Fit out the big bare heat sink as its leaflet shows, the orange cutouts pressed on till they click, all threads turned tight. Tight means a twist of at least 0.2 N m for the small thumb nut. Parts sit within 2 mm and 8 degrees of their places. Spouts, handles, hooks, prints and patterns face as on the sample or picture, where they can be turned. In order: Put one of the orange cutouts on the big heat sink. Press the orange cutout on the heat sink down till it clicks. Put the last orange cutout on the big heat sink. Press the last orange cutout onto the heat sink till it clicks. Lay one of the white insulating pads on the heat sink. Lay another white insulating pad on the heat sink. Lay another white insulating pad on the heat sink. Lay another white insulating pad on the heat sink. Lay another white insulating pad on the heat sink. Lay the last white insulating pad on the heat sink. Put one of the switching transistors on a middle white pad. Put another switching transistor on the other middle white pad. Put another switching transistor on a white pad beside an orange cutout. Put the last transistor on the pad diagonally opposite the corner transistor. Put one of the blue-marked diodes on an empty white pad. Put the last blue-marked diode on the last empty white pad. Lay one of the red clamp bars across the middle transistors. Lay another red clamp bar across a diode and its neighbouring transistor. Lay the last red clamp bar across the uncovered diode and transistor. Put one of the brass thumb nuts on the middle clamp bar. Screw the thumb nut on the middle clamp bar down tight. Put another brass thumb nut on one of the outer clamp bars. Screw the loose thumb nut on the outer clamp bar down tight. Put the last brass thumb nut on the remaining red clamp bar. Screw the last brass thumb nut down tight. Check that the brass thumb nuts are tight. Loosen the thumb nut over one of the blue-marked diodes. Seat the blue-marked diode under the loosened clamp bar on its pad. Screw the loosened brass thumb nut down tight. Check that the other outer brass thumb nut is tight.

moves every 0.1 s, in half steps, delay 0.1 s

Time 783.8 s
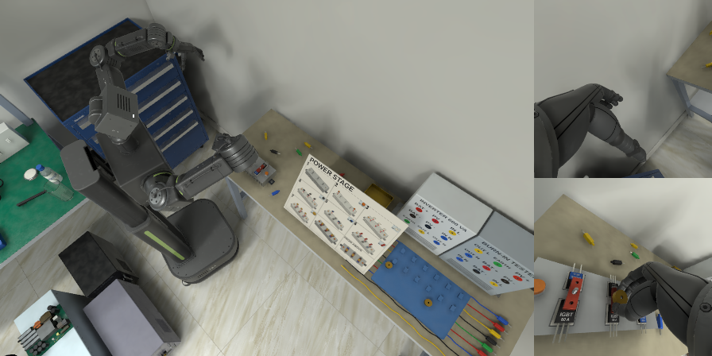C561 R463785432500600499596500529018t512525604i518556605m503555605r489550602l476551592e467691377 L405724522500600499416500445081t513510603i518411604m503410605r489410602l476412586e315707515

R500498498500556500500t506526489i499484495m501491497e484502546
R501498496500554500500t507530486i499483493m501490496e475490549
R500498494500552498500t506532484i499482493m501488495
R500498494499552498500t506531485i499483493
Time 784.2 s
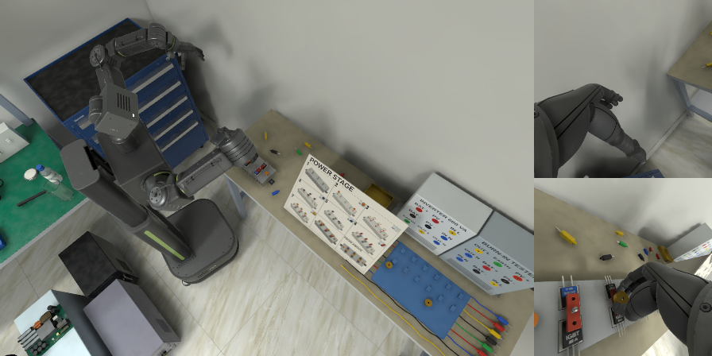C561 R463785433499600500600501498016t511526604i518553605m503556606r489549602l476551592e465691383 L405724522500600499416499445081t513510603i518411604m503410605r489410602l476412586e315707515

R500498494498552500500e490508531
R500498492500552500500t509529486i498484494e481498534
R500498492500550500500t508523491i499489496m500489496e477492533
R499498489500538500500t504508498i500497499m500496499e484494525
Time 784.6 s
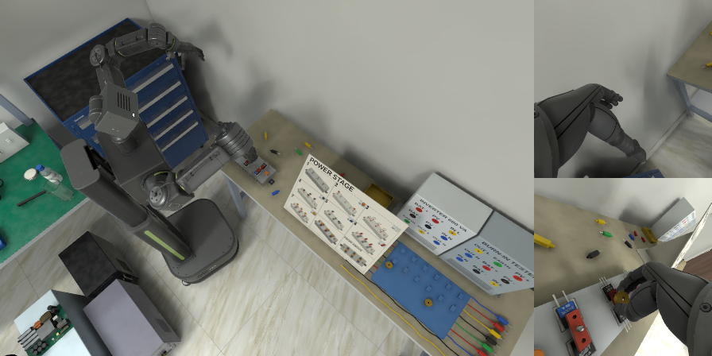C561 R463785434500600500595500468016t508526603i518552605m504557606r489549602l476551592e462691389 L405724522500600499416499445081t513510603i518411604m503410605r489410602l476412586e315707515

Rt501500500i500501500m499500500r500501500l500501500
R498498491500510500500t501499500i499502500m499500500r500502500l500502500
Rt501498500i499502500m500501500r500503500l500503500
Ri499501500m501503500r500503500l500503500
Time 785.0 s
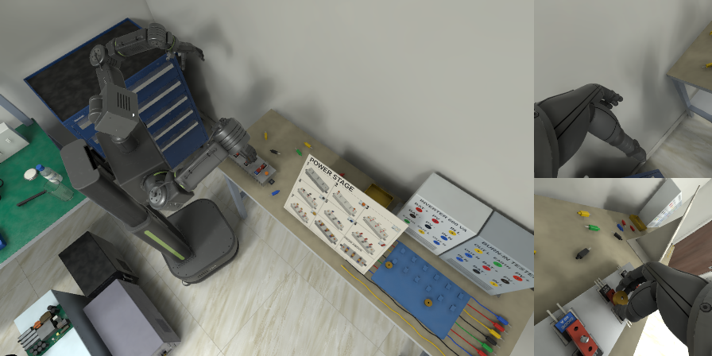C561 R463785433500600500588500453020t507524604i520555605m503558606r489550602l476552592e460690392 L405724522500600499416500445081t513510603i518411604m503410605r489410602l476412586e315707515

Rt501494500i500504500m500506500r500507500l500507500
Rt503492500i499507499m500505499r500511500l500510500
R500500498t503494501i499507500m499502499l500509500
Ri499503500
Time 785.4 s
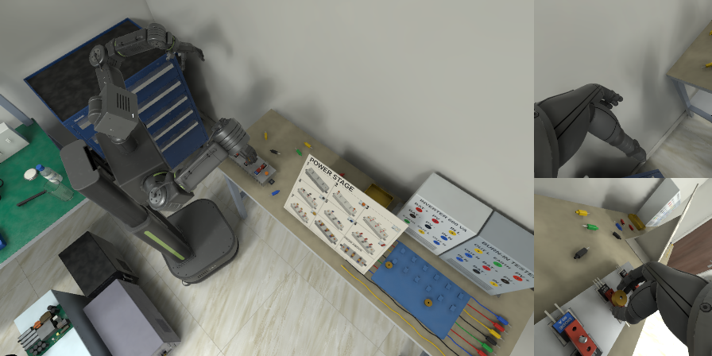C561 R463785433500600500588500453030t509519604i519560605m504563606r489558602l476559592e460690392 L405724522500600499416500445081t513510603i518411604m503410605r489410602l476412586e315707515

R501496496t502500501m500499500
R499490498
R497480497e493484496
R495472495e480468499
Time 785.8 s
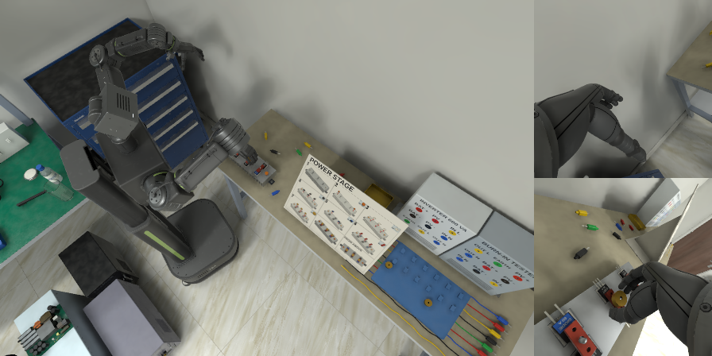C561 R463785433500600500588500453034t512516605i518563605m503563605r489563602l476564592e460690392 L405724522500600499416500445081t513510603i518411604m503410605r489410602l476412586e315707515

R490466491e474460498
R481468485e478464497
R470476478e485474494
R460486469e489480495
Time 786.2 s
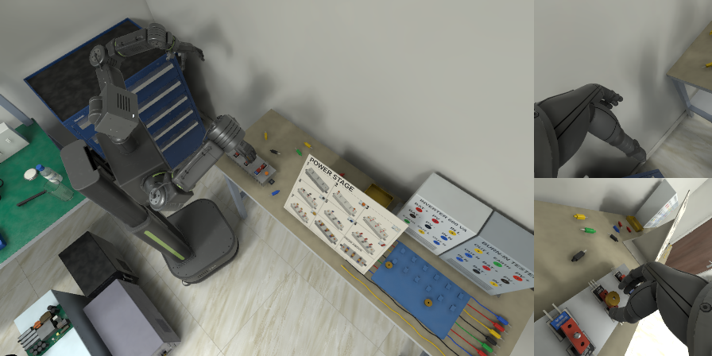C561 R462780432500600500588500453034t512516605i518563605m504563605r489563602l476564592e457684391 L405724522500600499416500445081t513510603i518411604m503410605r489410602l476412586e315707515

R451492465
R446496462e483482504
R454498468e479482509
R470500478
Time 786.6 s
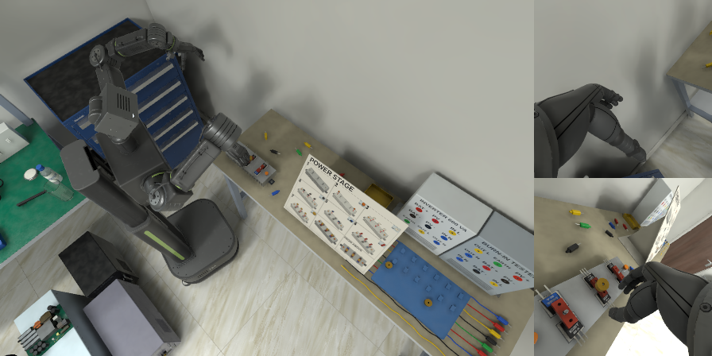C561 R454778427500600500588500453034t512516605i518563605m504563605r489563602l476564592e454681391 L405724522500600499416500445081t513510603i518411604m503410605r489410602l476412586e315707515

hold
hold
hold
hold
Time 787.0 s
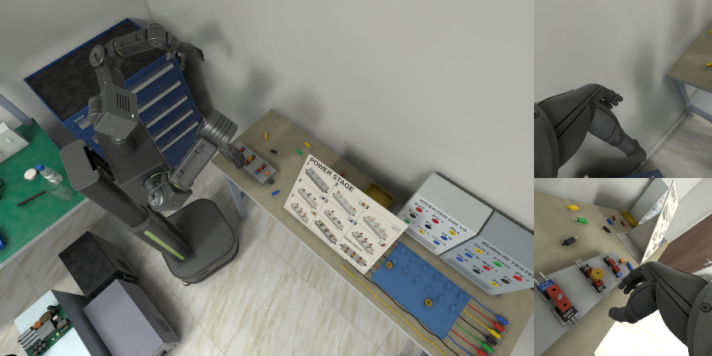C561 R451778424500600500588500453034t512516605i518563605m504563605r489563602l476564592e452679392 L405724522500600499416500445081t513510603i518411604m503410605r489410602l476412586e315707515

B500499500
B500495501
B501489502
B501482503
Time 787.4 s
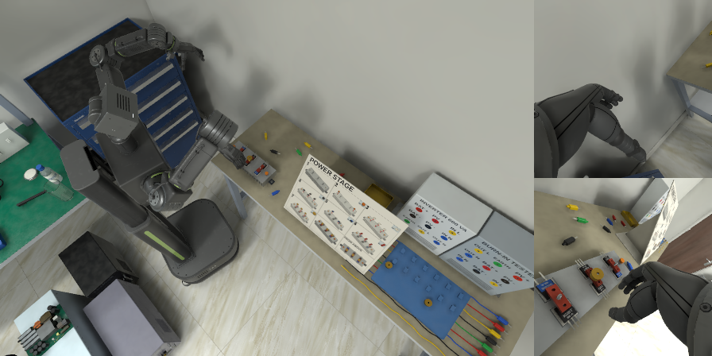C561 R451778424500600500588500453034t512516605i518563605m504563605r489563602l476564592e453679391 L405724522500600499416500445081t513510603i518411604m503410605r489410602l476412586e315707514

B501476503
B502470504
B503465506
B503459507
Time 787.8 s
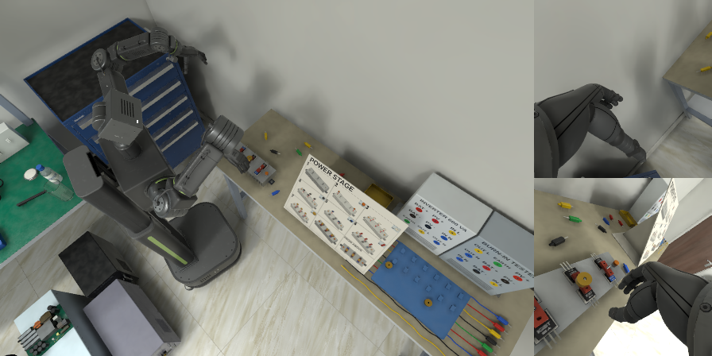C561 R456778417500600500589500453034t512516605i518563605m504563605r489563602l476564592e458679384 L410724515500600499417500444081t513510603i518411604m503410605r489410602l476412586e320707506

B502454507
B503449508
B504445509
B504441509
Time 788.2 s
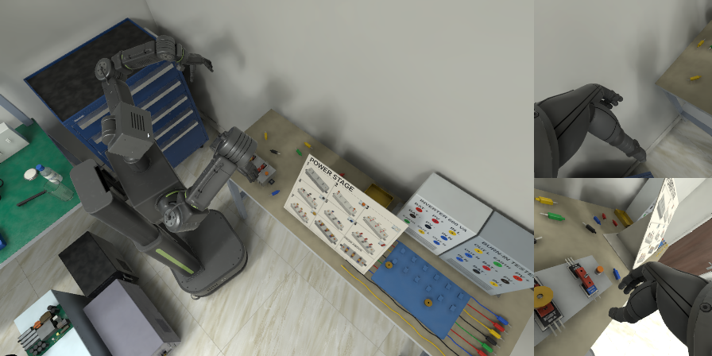C561 R466778405500600500589500455034t512516605i518563605m504563605r489563602l476564592e469679372 L418724501500600499418500443081t513510603i518411604m503410605r489410602l476412586e328707491

B504437510
B504433510
B505429511
B505427511
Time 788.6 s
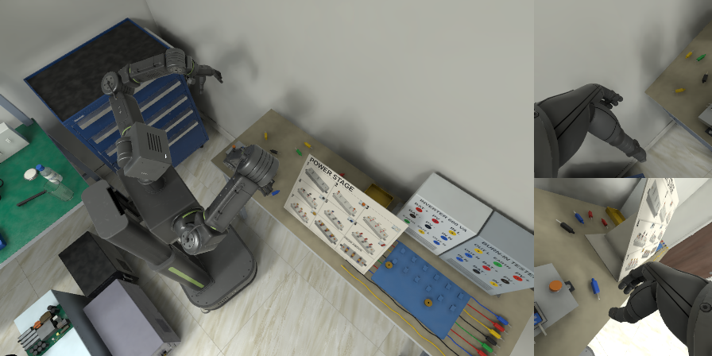C561 R481778388500600500591500458034t512516605i518563605m504563605r489563602l476564592e485679355 L430724483500600499420500440081t513510603i518411604m503410605r489410602l476412586e341707470

B505425512
B505424512
B505422513
B505421513
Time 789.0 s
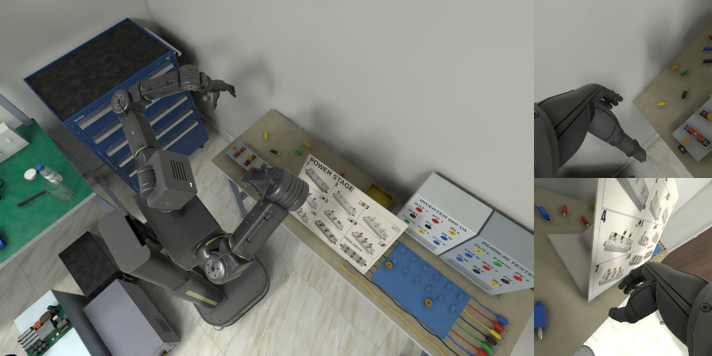C561 R500778368500600500592500461034t512516605i518563605m504563605r489563602l476564592e505679335 L446724461500600499422500438081t513510603i518411604m503410605r489410602l476412586e357707445

B505421512
B506422512
B506422512
B505423512
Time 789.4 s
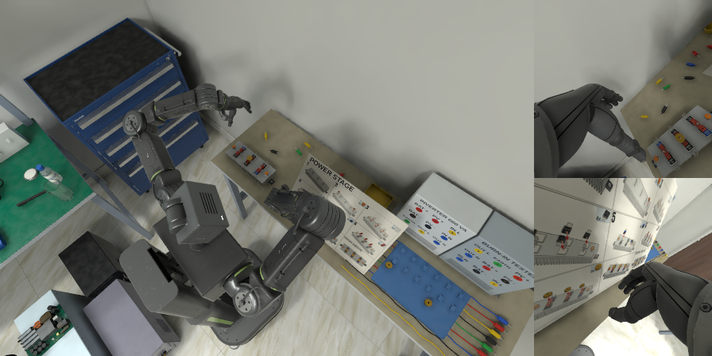C561 R520778347500600500593500464034t512516605i518563605m504563605r489563602l476564592e526679315 L463724438500600500424500435081t513510603i518411604m503410605r489410602l476412586e374707420

B505425512
B505428512
B505430511
B504433510
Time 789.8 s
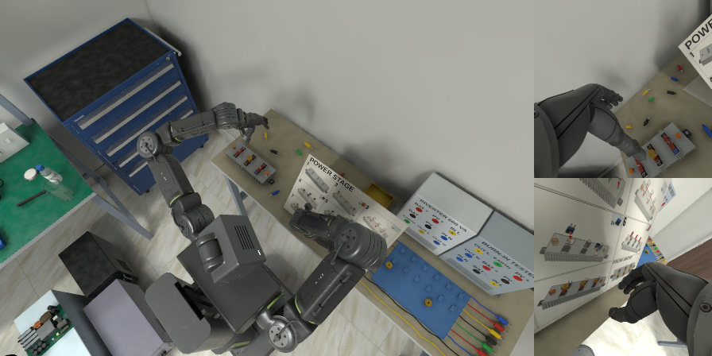C561 R541778328500600500595500467034t512516605i518563605m504563605r489563602l476564592e548679296 L480724417500600500426500432081t513510603i518411604m503410605r489410602l476412586e392707396

B504437510
B504441510
B504445509
B503449508
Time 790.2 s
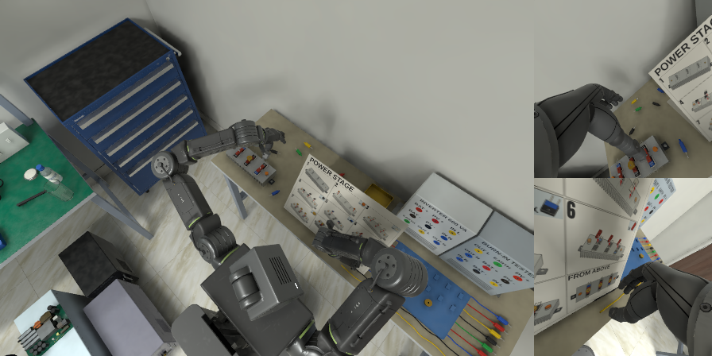C561 R558778313500600500595500470034t512516605i518563605m504563605r489563602l476564592e566679281 L495724400500600500428500430081t513510603i518411604m503410605r489410602l476412586e408707376

B503454507
B502460506
B502465505
B502471504
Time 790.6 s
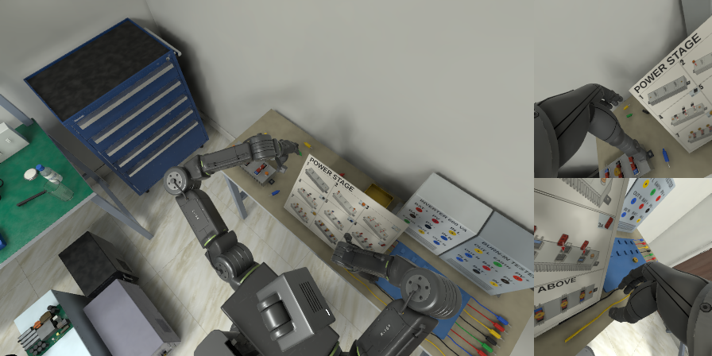C561 R572778302500600500596500472034t512516605i518563605m504563605r489563602l476564592e580679270 L507724387500600500430500429081t513510603i518411604m503410605r489410602l476412586e420707362

B502477504
B501483503
B500489502
B500495501
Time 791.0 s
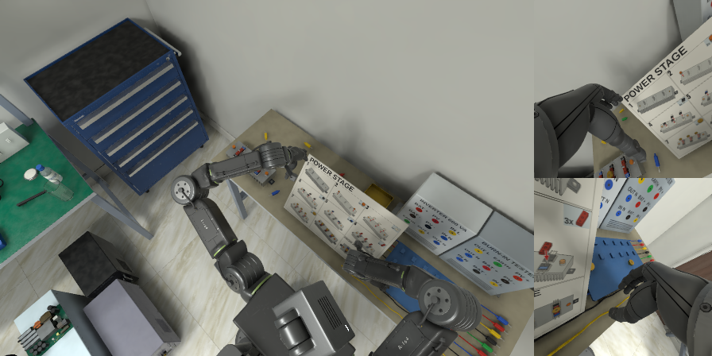C561 R579778296500600500596500473034t512516605i518563605m504563605r489563602l476564592e588679265 L513724381500600500431500428081t513510603i518411604m503410605r489410602l476412586e426707354

hold
hold
hold
hold
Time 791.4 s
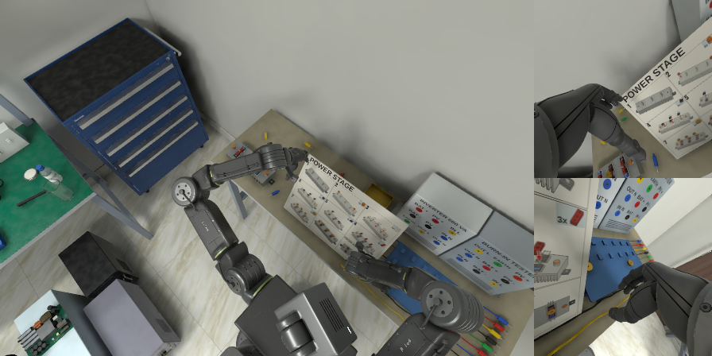C561 R579778295500600500596500473034t512516605i518563605m504563605r489563602l476564592e588679264 L513724380500600500431500428081t513510603i518411604m503410605r489410602l476412586e427707353

hold
hold
hold
hold
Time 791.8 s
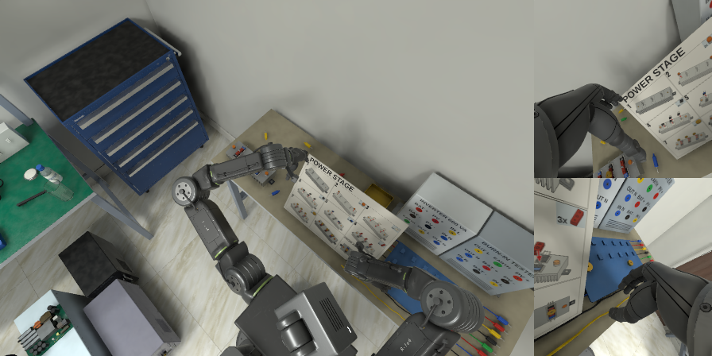C561 R579778295500600500596500473034t512516605i518563605m504563605r489563602l476564592e588679264 L513724380500600499431500428081t513510603i518411604m503410605r489410602l476412586e427707353

R516502490500484500500t500499500l501501500
R535506484500466500500
R557512475500446500500e552502446
R571514471500436500500e570512423
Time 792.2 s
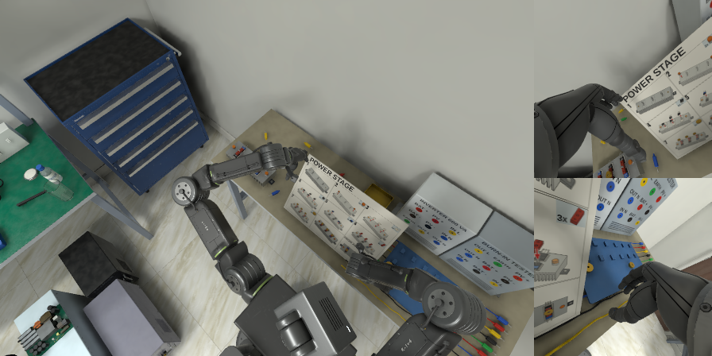C561 R581778295500600500598500481034t512516605i518563605m504563605r489563602l477565592e590679262 L513724381500600499431500428081t513510603i518411604m503410605r489410602l476412586e427707353

R577516467500428500500e579518406
R578516466502426501500e589532381
R576516465502424501500e597558352
R576516465502424501500e601590318
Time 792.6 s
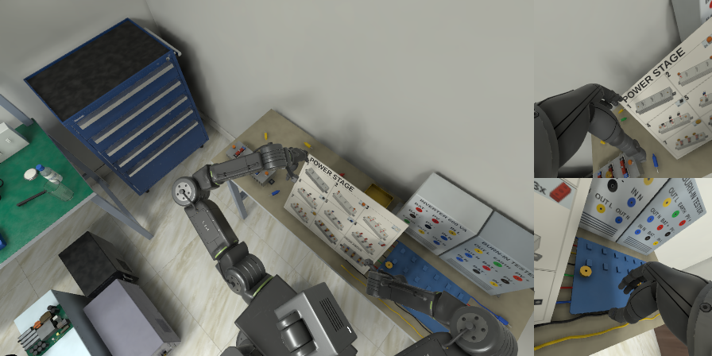C561 R594781290500600499598500520035t512516605i518563605m504563605r489563602l477566592e602681247 L513724380500600499431500428081t513510603i518411604m503410605r489410602l476412586e427707353

R578518466501424498500e584610298
R582518466501426498500e554616296
R582518466501426498500e522608310
R580516466501426498500e499594334
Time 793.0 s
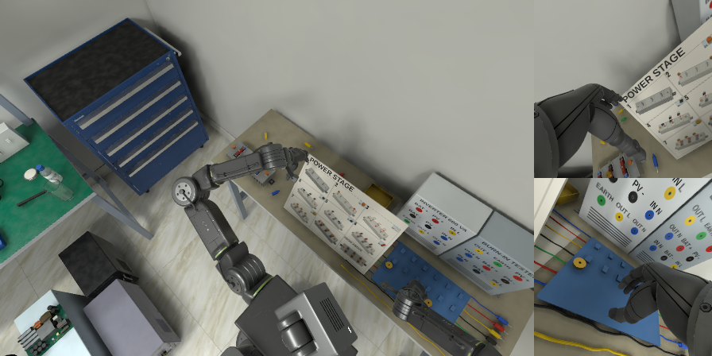C561 R607784285499600499579501561035t512515605i518563605m504563605r489563602l477566592e617697216 L513724380500600499431500428081t513510603i518411604m503410605r489410602l476412586e427707353

R580516466503424499500e484576368
R577516467503426499500e480558402
R568512472503436499500e483540440
R556508479503448499500e489524463
